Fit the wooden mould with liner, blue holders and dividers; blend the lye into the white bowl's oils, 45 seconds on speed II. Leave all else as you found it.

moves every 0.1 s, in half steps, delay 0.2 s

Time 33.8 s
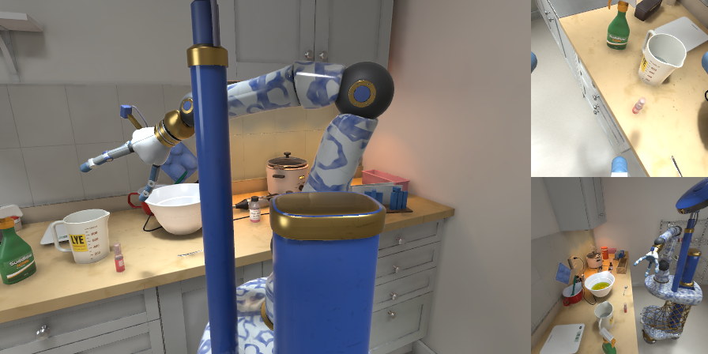C515 R412536416419555520541530586142t500418647i571541647m429541647e539494376

hold
R500494500
R500480500e500482500
R500464500e500464500
R500458500e500456500
R500464500e500458500
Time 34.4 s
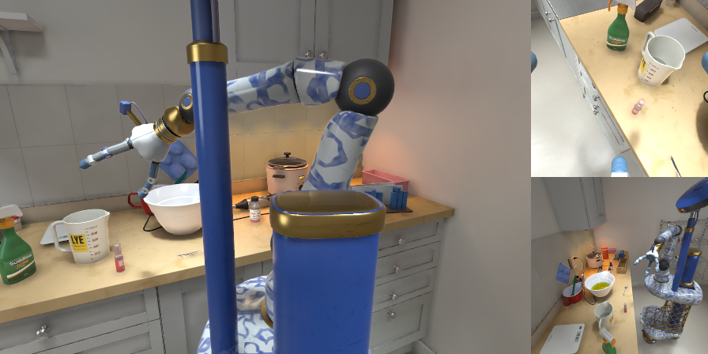C515 R412532416419555520541529586142t500418647i571541647m429541647e539491376

R500476500e500470500
hold
hold
hold
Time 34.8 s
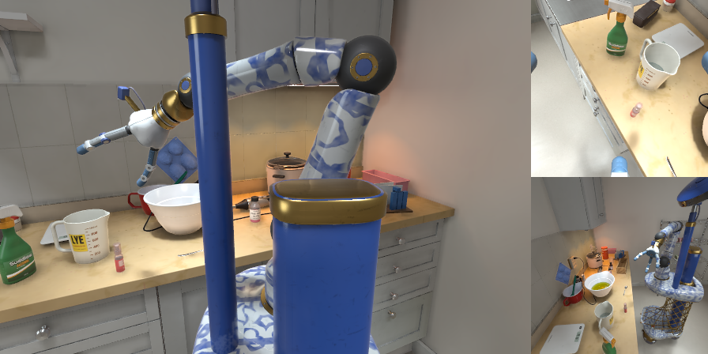C515 R412526416419555520541530586142t500418647i571541647m429541647e539484376

hold
E499500
E486502
E459505
E425509
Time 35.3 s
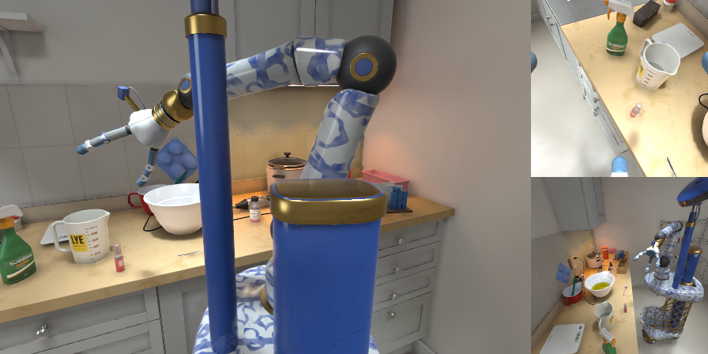C515 R412526416419555520541529586142t500418647i571541647m429541647e539484376

E393512
E371515
E361516
E365516
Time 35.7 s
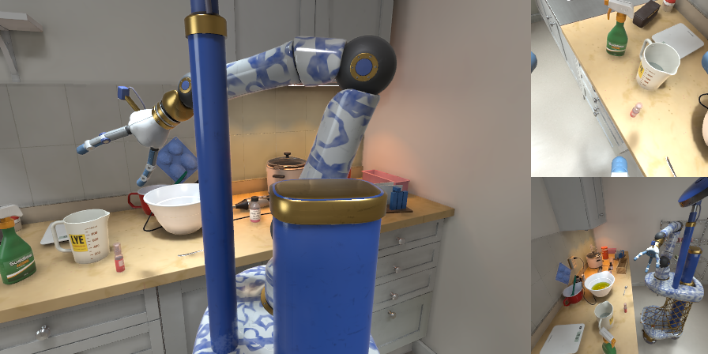C515 R412526416419555520541529586142t500418647i571541647m429541647e539484376

E382514
E412510
E448506
hold
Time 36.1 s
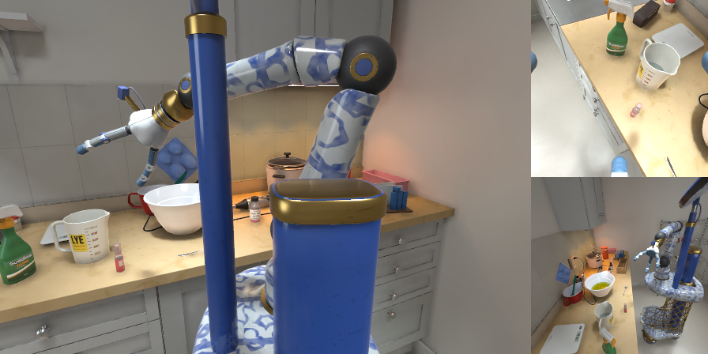C515 R412526416419555520541529586142t500418647i571541647m429541647e539484376

hold
hold
hold
hold
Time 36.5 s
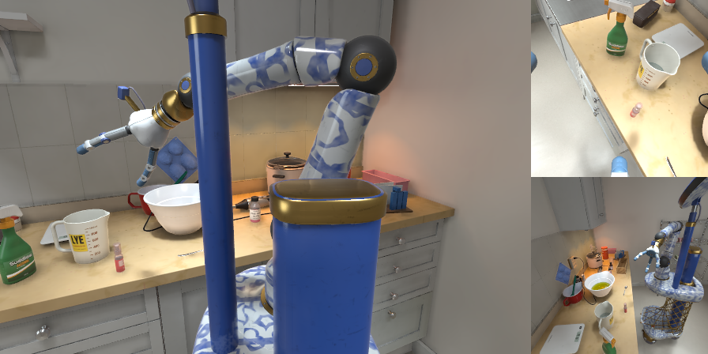C515 R412526416419555520541529586142t500418647i571541647m429541647e539484376

hold
E498500
E484501
E459502
E428504
E397506
E371508
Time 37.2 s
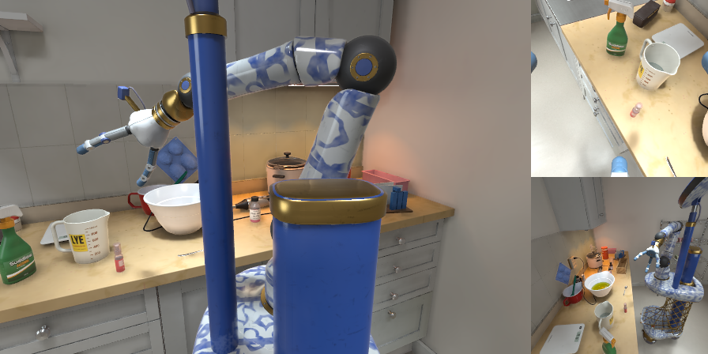C515 R412526416419555520541529586142t500418647i571541647m429541647e539484376

E352509
E342509
E342509
E350509
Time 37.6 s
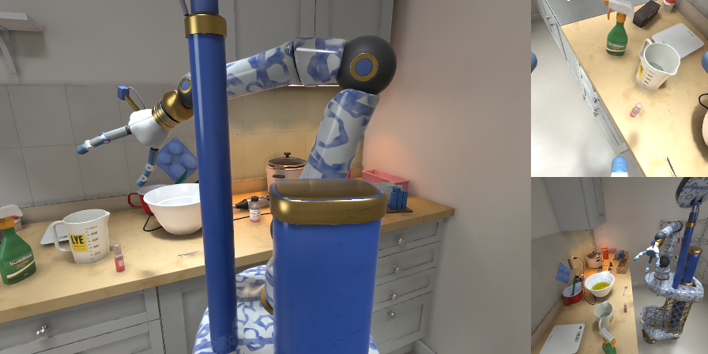C515 R412526416419555520541529586142t500418647i571541647m429541647e539484376

E368508
E393506
E424504
hold
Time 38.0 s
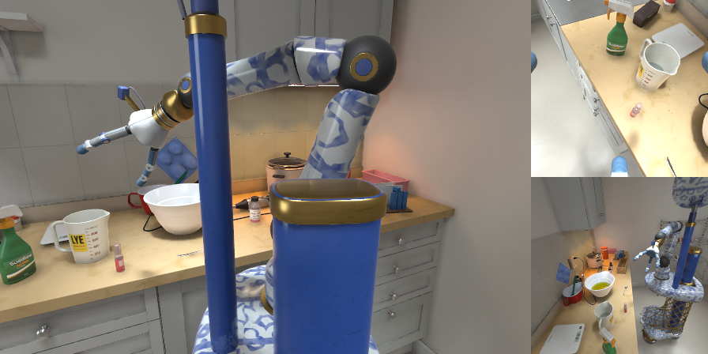C515 R412526416419555520541529586142t500418647i571541647m429541647e539484376

hold
hold
hold
hold
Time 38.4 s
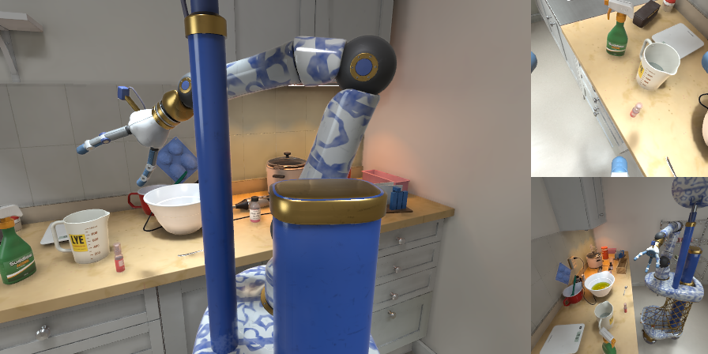C515 R412526416419555520541529586142t500418647i571541647m429541647e539484376

hold
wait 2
B501496501
B503490503
B506483505
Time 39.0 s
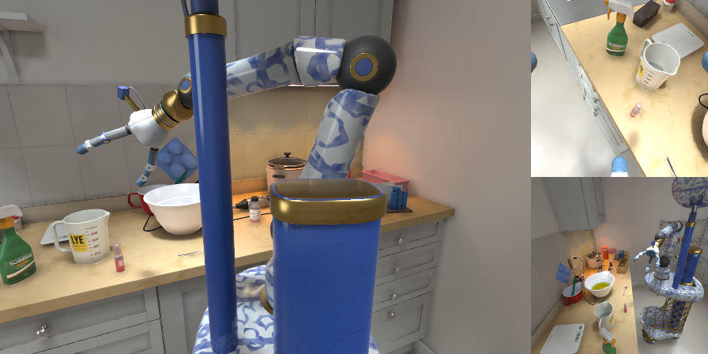C515 R412526416419555520541529586142t500418647i571541647m429541647e539484376

B508477507
B510471509
B512466511
B513460512
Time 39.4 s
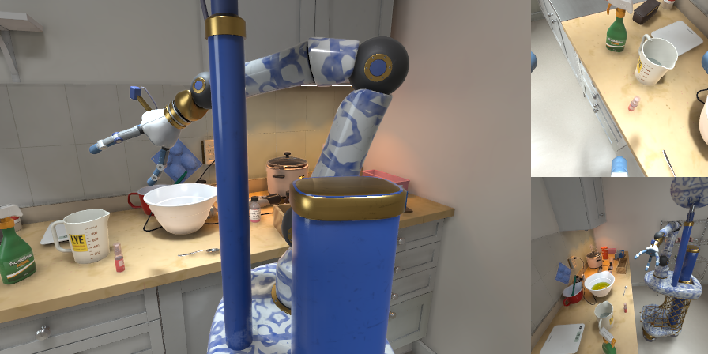C515 R420526418418555518539529587142t500418647i571541647m429541647e548484380

B515455514
B517450516
B519446517
B520443517
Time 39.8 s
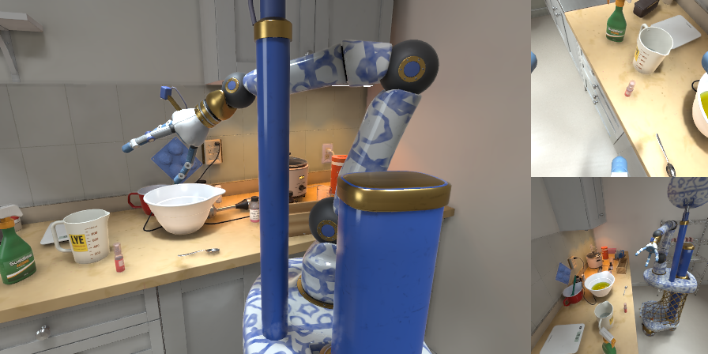C515 R438526421418555515536529589142t500418647i571541647m429541647e567484389

B521440518
B522436520
B523434521
B524432521
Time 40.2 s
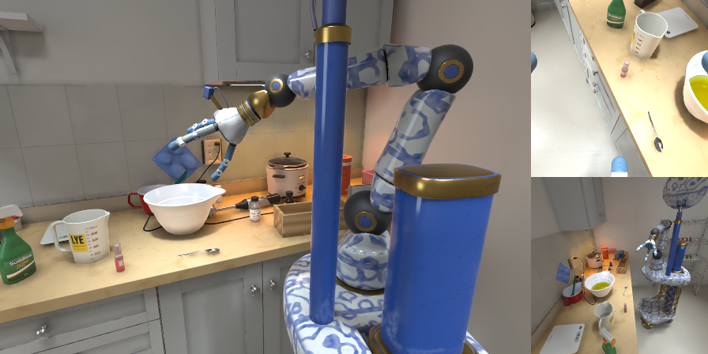C515 R461526428417555510531529590142t500418647i571541647m429541647e591484402

B524432521
B524432521
B524432522
B523432521
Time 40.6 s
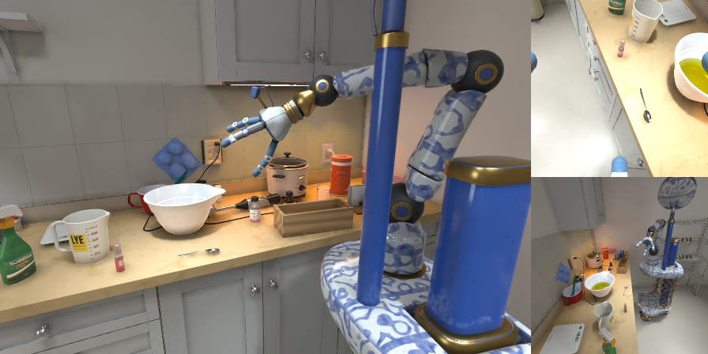C515 R486526436416555505525529592142t500418647i571541647m429541647e619484419

B523433521
B523434520
B522437520
B521440519
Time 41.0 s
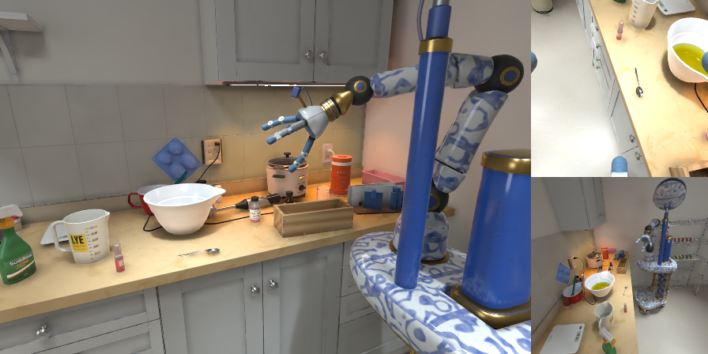C515 R511526446416555500519529594142t500418647i571541647m429541647e644484438

B519443517
B518447516
B517452515
R498500500 B515457514
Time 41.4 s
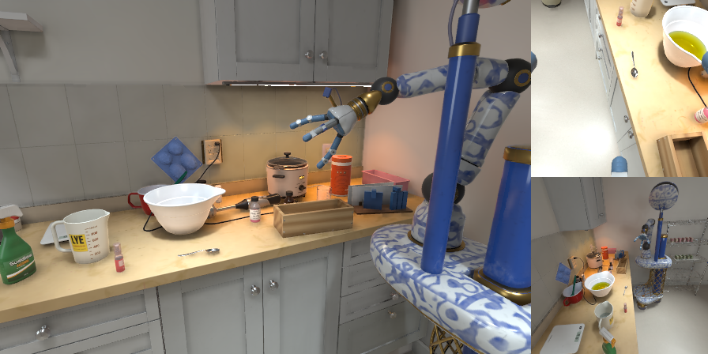C515 R532526456416555495514530595142t500418647i571541647m429541647e665484455

B513462512
B511467510
B509473508
B507479506
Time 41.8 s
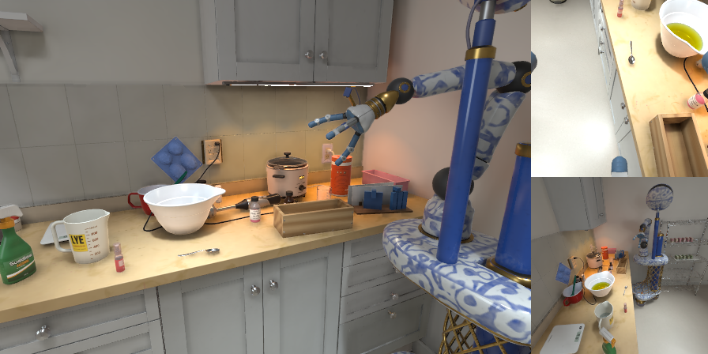C515 R546526463417555492510530595142t500418647i571541647m429541647e679484467

B505485505
B503492503
hold
hold
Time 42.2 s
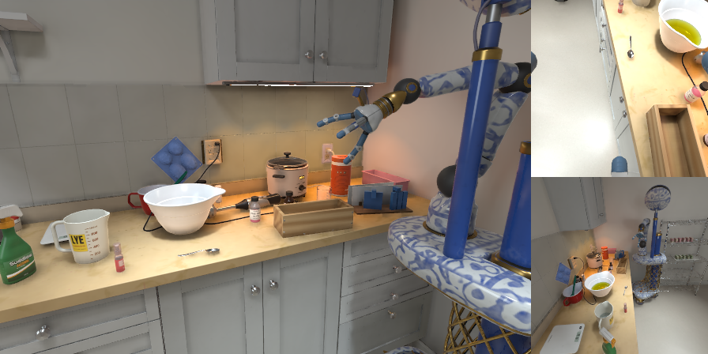C515 R551526467417555491509530595142t500418647i571541647m429541647e684484472

hold
hold
hold
hold
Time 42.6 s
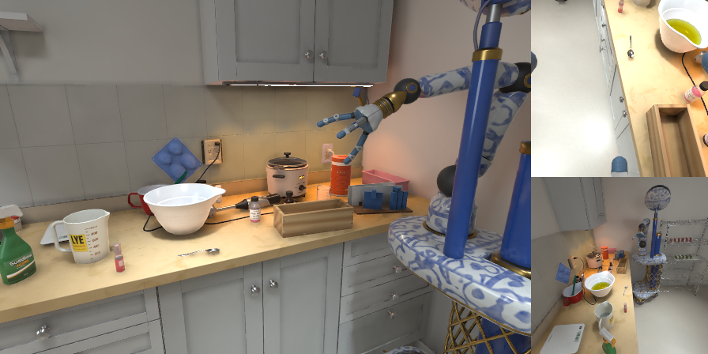C515 R551526466417555491509529595142t500418647i571541647m429541647e684484472

E503500
E518500
E543500
E573499
E603498
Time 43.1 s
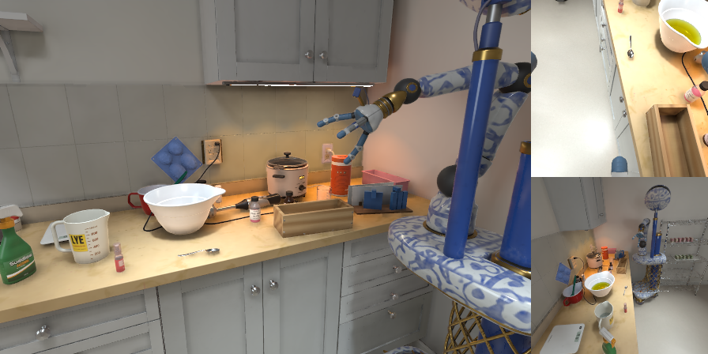C515 R551526466417555491509529595142t500418647i571541647m429541647e684484472

E628497
E648497
E661497
E667497
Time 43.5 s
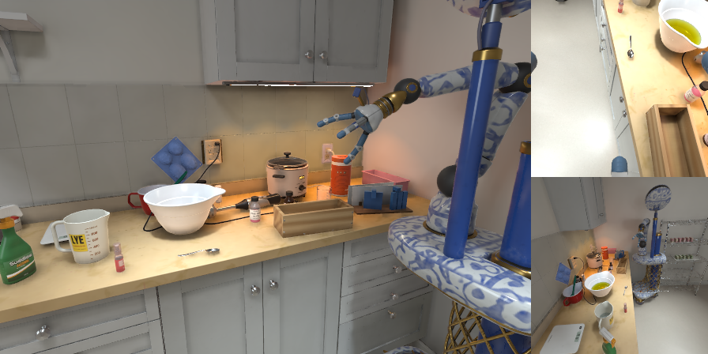C515 R551526466417555491509529595142t500418647i571541647m429541647e684484472

E666497
E655497
E638497
E615498
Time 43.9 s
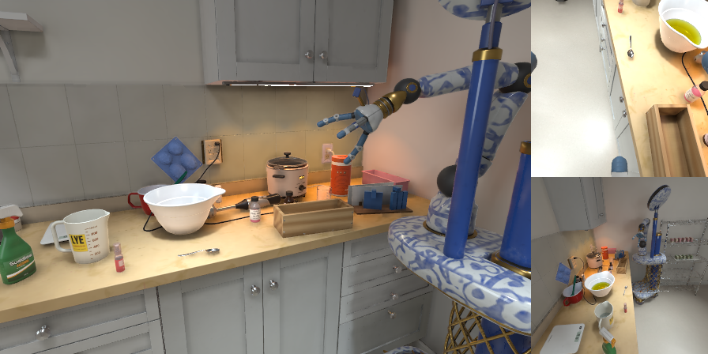C515 R551526466417555491509529595142t500418647i571541647m429541647e684484472

E587498
E555499
hold
hold
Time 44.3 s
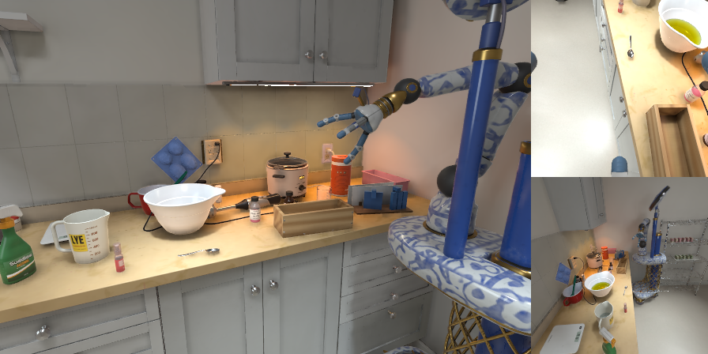C515 R551526466417555491509529595142t500418647i571541647m429541647e684484472

hold
hold
hold
hold
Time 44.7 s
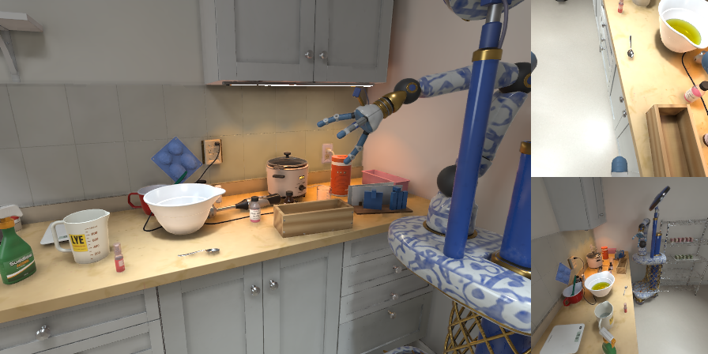C515 R551526466417555491509529595142t500418647i571541647m429541647e684484472

R493506515502502498500
R482514533505502495500
R469522554510504492500
R459528573512506491500
R452534583514506491500
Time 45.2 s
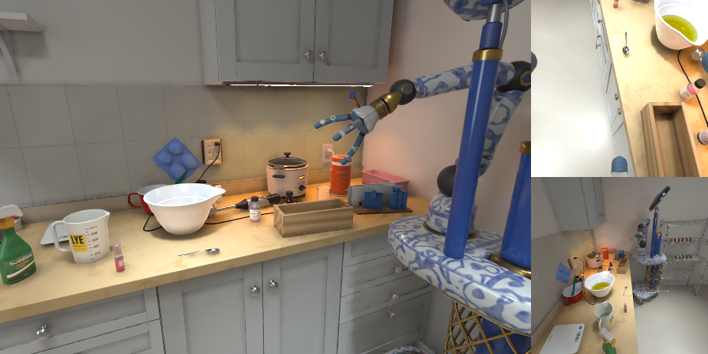C515 R547529473419558494511525596142t500418647i571541647m429541647e679483473

R451536587514506491500
R451538589515508489500
R451538589515508489500
R451536587515506489500
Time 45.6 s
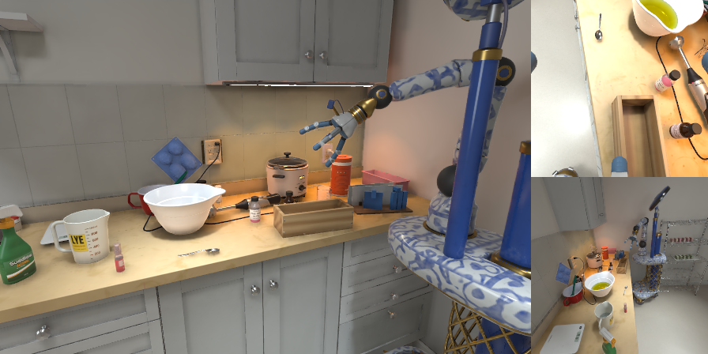C515 R537537492423564504517514597142t500418647i571541647m429541647e663479475

R453536590517508489500
R459534591517508489500
R466530593516508491500
R478522595516508493500
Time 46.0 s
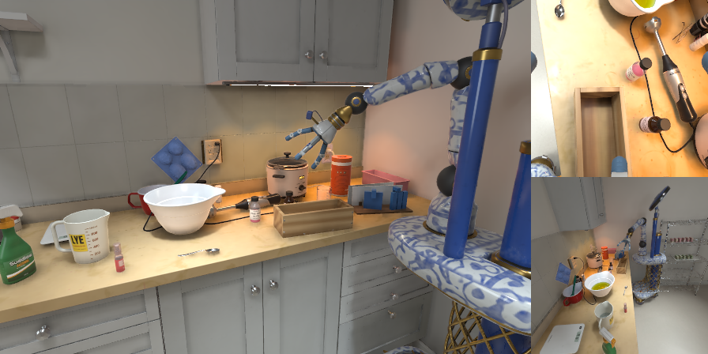C515 R527545512430570515523501597142t500418647i571541647m429541647e646479480

R490516596516506493500
R504510597516506493500
R516506600516506493500
R528502601514506493500
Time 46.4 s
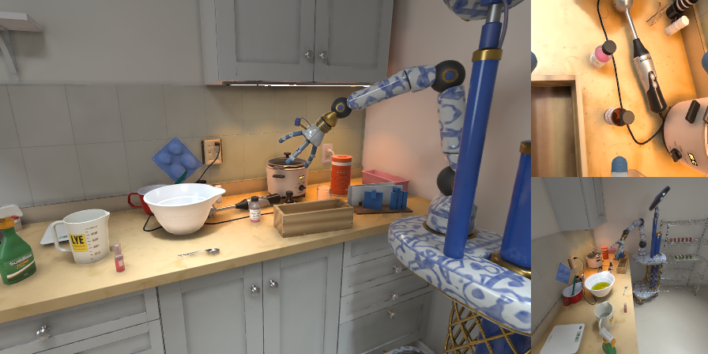C515 R525549533435571526526489596142t500418647i571541647m429541647e637481486

R536500601514506493500
R541500598514506493500
R548498595514508493500
R555500591514506493500
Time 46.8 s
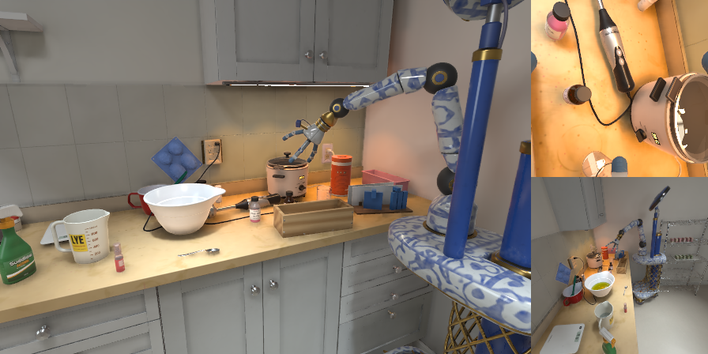C515 R532550555440572536529478593142t500418647i571541647m429541647e636482490

R560500588514506491500
R567500585513506489500
R572500580513506489500
R575500577510506490500
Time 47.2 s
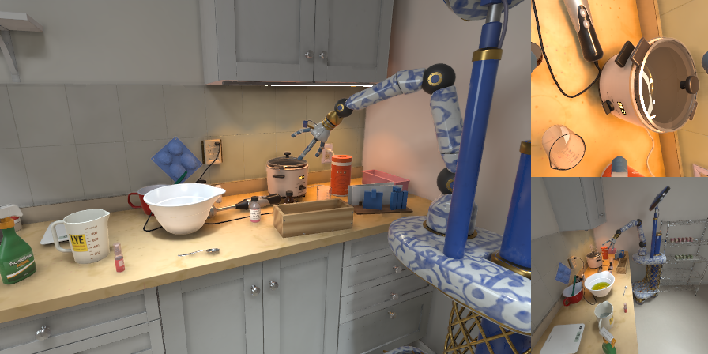C515 R545550574447572545531467589142t500418647i571541647m429541647e637482493

R578498573511506488500
R580500570509506488500
R584500564509506488500
R587498561507506485500
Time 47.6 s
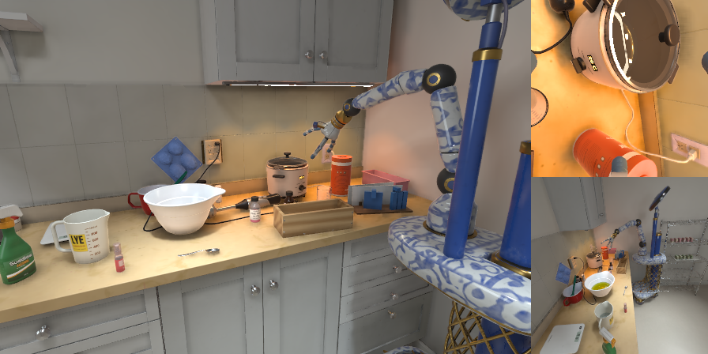C515 R562550590455572553531457585142t500418647i571541647m429541647e639482496

R589498558506506485500
R592500554502506484500
R593500552500506484500
R595500551496504483500
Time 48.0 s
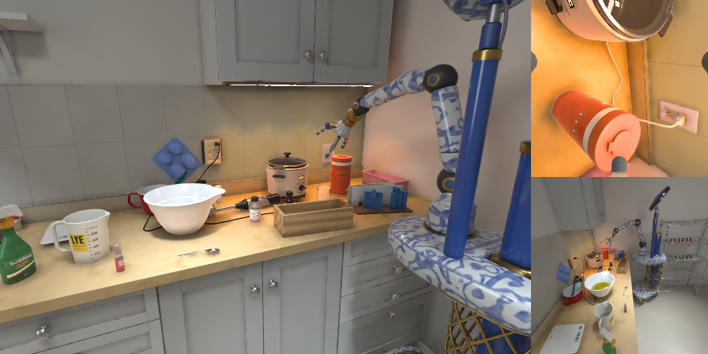C515 R582550603465574557530451582142t500418647i571541647m429541647e642482498

R596498549492504482500
R596500545488504481500
R597504543484504480500
R595510540482504481500e491518547
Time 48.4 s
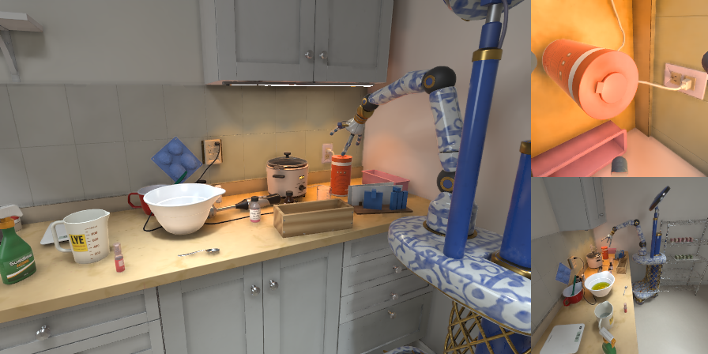C515 R603550613477581553525452584142t500418647i571541647m429541647e643484503

R593518540479502483500
R588530537479500485500
R588542535476502486500
R585552530474502488500
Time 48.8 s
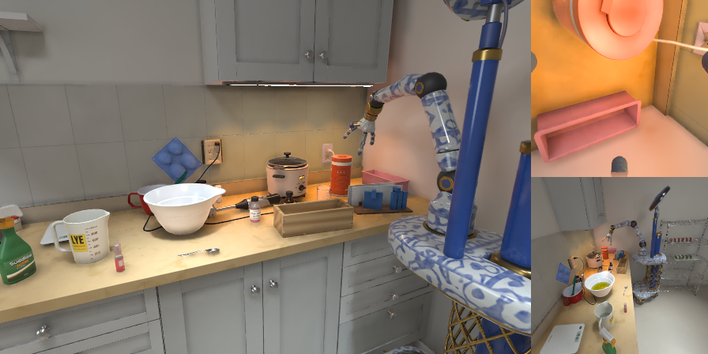C515 R624554621488591540521463590142t500418647i571541647m429541647e642489515

R582560529473500492500
R580564529473500494500
R580566527471500491500
R576564526473500492500
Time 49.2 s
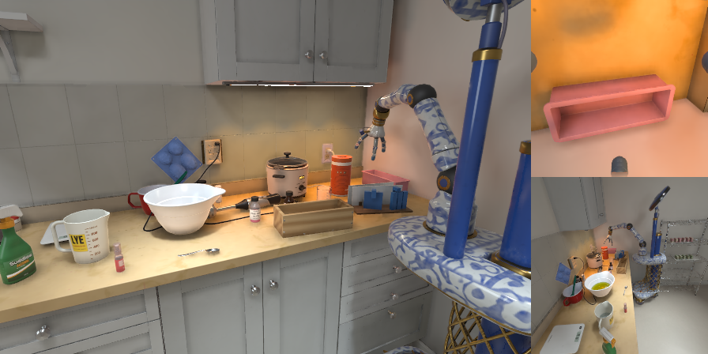C515 R642567627494598521519480596142t500418647i571541647m429541647e645499532

R570558524475500492500
R555544519481500496500
R536530512488500497500
R518514504495500497500
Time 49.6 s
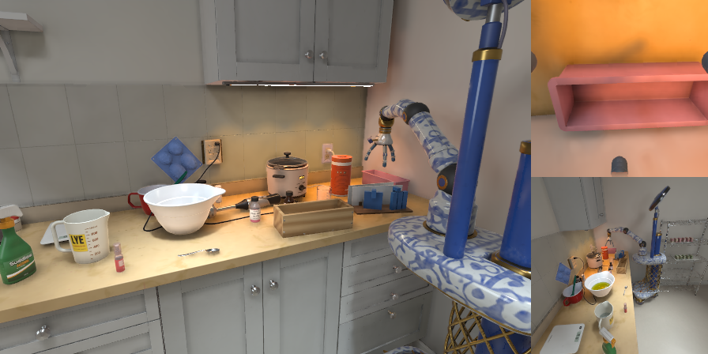C515 R657579631499600502518498598142t500418647i571541647m429541647e651516548

R504504501
hold
hold
R505514503
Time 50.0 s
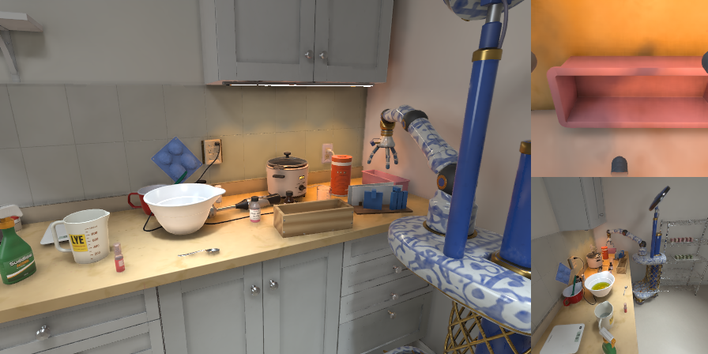C515 R659581631500600500518500598142t500418647i571541647m429541647e652520551

R513532505
R521550509
R524560512
R521554509
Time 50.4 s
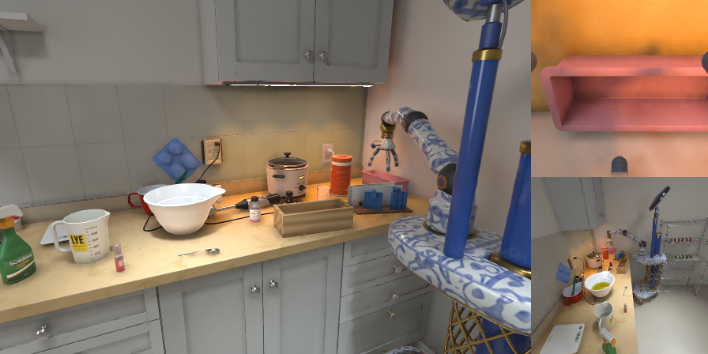C515 R662587633500600500518500598142t500418647i571541647m429541647e653522552

R511542505
R505532503
R503530503
R503526503
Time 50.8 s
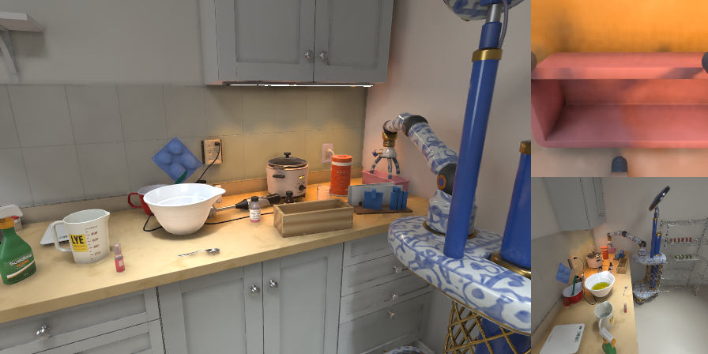C515 R665597634500600500518500598142t500418647i571541647m429541647e654526554

R502522498
R500514498
R500504500
hold
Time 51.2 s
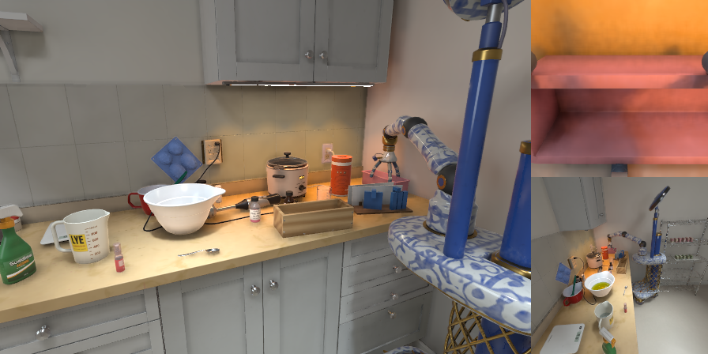C515 R665602634500600500518500598142t500418647i571541647m429541647e654527554

hold
Rt500503500i498499500m502499500
Rt500505500i496498500m504498500
Ri496498500m504498500
Rt500504500i496498500m504498500
Rt500503500i496498500m503498500
Rt500503500i496498500m503498500
Rt500503500i497498500m503498500
Rt500503500i497498500m503498500
Rt500503500i497498500m503498500
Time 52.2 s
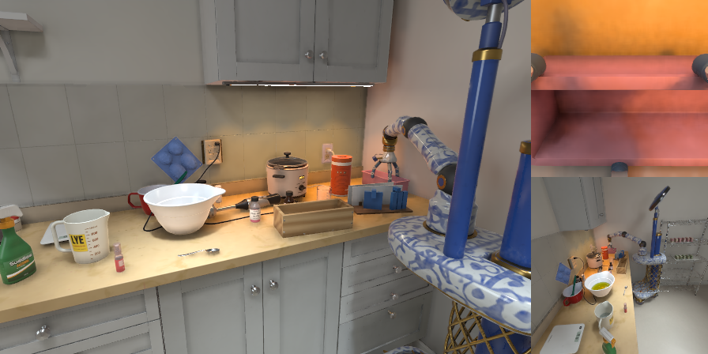C515 R665602634500600500518500598129t500427647i562536647m437536647e654527554

Rt500503500i497498500m499501500
Rt500503500i497498500
Rt500503500i497498500
Rt500503500i497498500
Rt500503500i497498500
Ri497498500
Rt500502500i497498500
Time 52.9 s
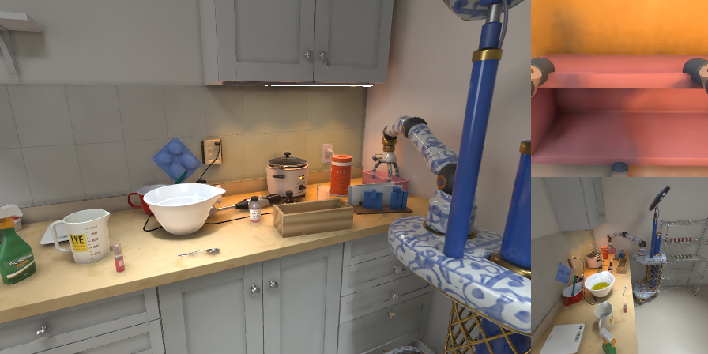C515 R665602634500600500518500598120t500434647i556532647m436537647e654527554

Rt500502500i496498500
Rt500502500
Rt500502500i500501500
Rt500502500i501501500
Rt500499500i497498500m503498501
Rt500505500i489494500m510494502
R500500500t500511501i481489500m518489503
Rt500513501i481489500m519489503
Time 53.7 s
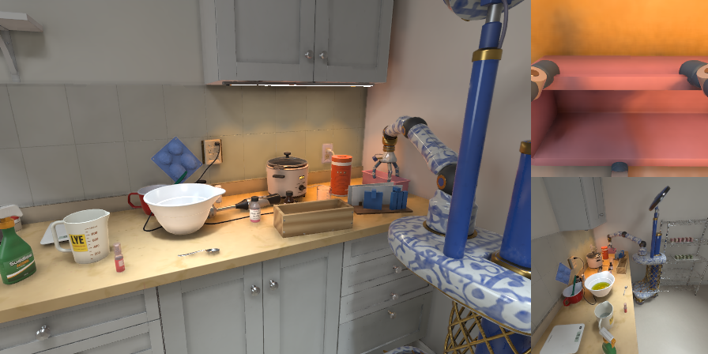C515 R665602634500600500518500598117t500436647i554531647m437537647e654527554

Rt500512500i481490499m520489502
Rt500511500
Rt500510500i482492499m520490501
hold
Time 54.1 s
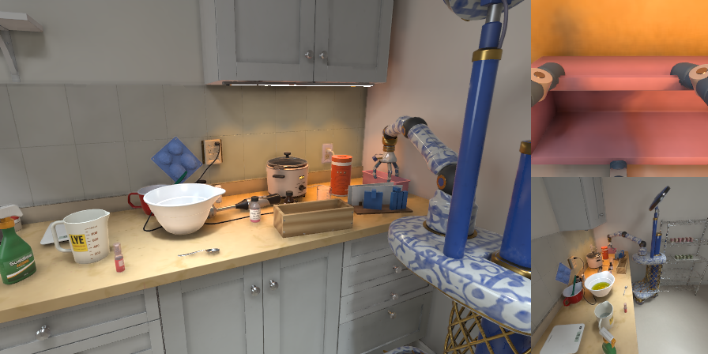C515 R665602634500600500518500598106t500442647i549527647m440533648e654527555

Rm519492501
Ri483493498
Ri483493498m519494501
Rt500510499i480491497m522492500
Rt500510498i480491497m523493499
Ri479492497
hold
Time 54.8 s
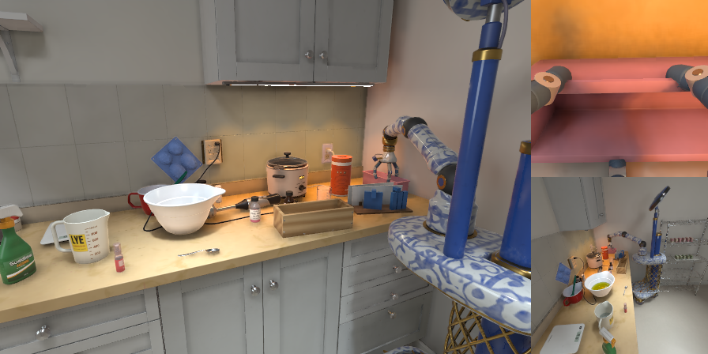C515 R665602634500600500518500598096t500448647i546524647m444530648e654527555

hold
Rt500507500
Ri479493497m521495500
hold
R500496500
Ri479493497
Ri479494497m521496500
